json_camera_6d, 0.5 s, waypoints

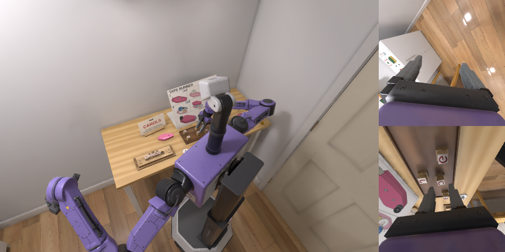R 74 16 1395, -37 75 56, 53 66 -54, 34. L -525 346 807, -44 62 65, 85 53 7, 94. Base. Camera 1142, 4 -65 -76
{"right": {"position": [0.074, 0.016, 1.395], "rotation": [0.767, -0.098, 0.634, 0.527, 0.659, -0.536], "gripper": 0.034}, "left": {"position": [-0.525, 0.346, 0.807], "rotation": [0.302, -0.581, 0.756, 0.847, 0.527, 0.066], "gripper": 0.094}, "base": [0.000, 0.000, 0.000]}

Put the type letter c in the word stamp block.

{"right": {"position": [0.073, 0.038, 1.421], "rotation": [0.766, -0.105, 0.634, 0.535, 0.652, -0.538], "gripper": 0.034}, "left": {"position": [-0.525, 0.345, 0.807], "rotation": [0.302, -0.581, 0.756, 0.847, 0.527, 0.066], "gripper": 0.094}, "base": [0.000, 0.000, 0.000]}
